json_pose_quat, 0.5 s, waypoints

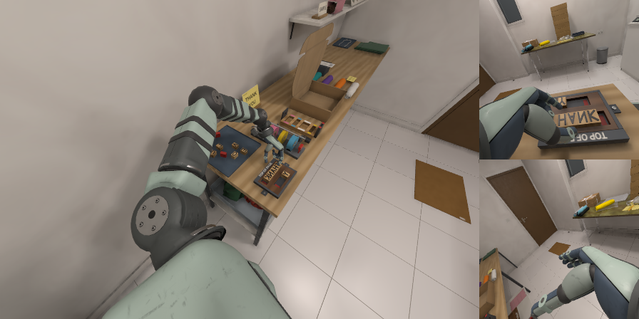R 459 -226 385, 68 66 -33, 61 -75 -24, 81, tips 13 -10 103, 18 89 104, 3 90 105, -11 90 102. L 488 289 67, -47 -30 -83, -54 84 0, 25, tips 13 -13 104, 13 -66 105, 5 -37 62, -8 -34 55. Base. Head 49 51. Camera 103 58 620, 40 47 -78, 76 -65 0
{"right": {"position": [0.459, -0.226, 0.385], "rotation": [0.285, -0.789, -0.204, -0.505], "gripper": 0.081, "thumb": [0.013, -0.010, 0.103], "index": [0.018, 0.089, 0.104], "middle": [0.003, 0.090, 0.105], "ring": [-0.011, 0.090, 0.102]}, "left": {"position": [0.488, 0.289, 0.067], "rotation": [0.278, 0.270, -0.918, 0.083], "gripper": 0.025, "thumb": [0.013, -0.013, 0.104], "index": [0.013, -0.066, 0.105], "middle": [0.005, -0.037, 0.062], "ring": [-0.008, -0.034, 0.055]}, "base": [0.000, 0.000, 0.000], "head": [0.864, 0.898]}

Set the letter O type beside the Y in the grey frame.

{"right": {"position": [0.459, -0.225, 0.385]}, "left": {"position": [0.450, 0.384, 0.067], "rotation": [0.245, 0.512, -0.808, 0.157], "gripper": 0.026, "index": [0.013, -0.065, 0.105], "ring": [-0.008, -0.034, 0.054]}}
